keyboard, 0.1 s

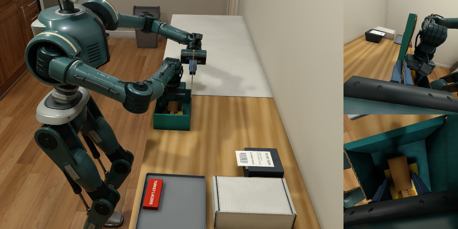R 4 783 1275, 1 99 14, 100 0 -8, 56. L 90 643 1335, -8 26 -96, -100 -2 7, 3. Base. Camera 1673, 0 54 84, 100 0 0

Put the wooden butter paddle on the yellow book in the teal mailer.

R> r7 L> z3
